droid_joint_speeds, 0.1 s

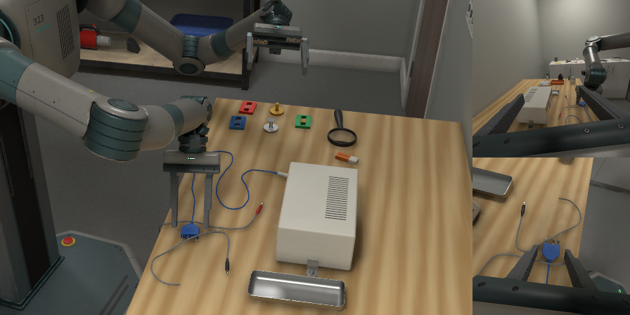R joints 87 21 -113 109 -109 98 -14, 545 -174 827, 14 -48 -87, -96 -27 0, 62. L joints 31 33 -3 101 -75 74 -42, 639 194 1074, 29 -95 -13, -95 -30 8, 128. Torso joints 701. Camera 1013 -1263 1824, -26 78 -57, 95 32 2

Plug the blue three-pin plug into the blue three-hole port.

[0.00, 0.00, 0.00, 0.00, 0.00, 0.00, 0.00, 0.52, 0.00, 0.00, 0.00, 0.00, 0.00, 0.00, 0.00, 0.00, 0.000]
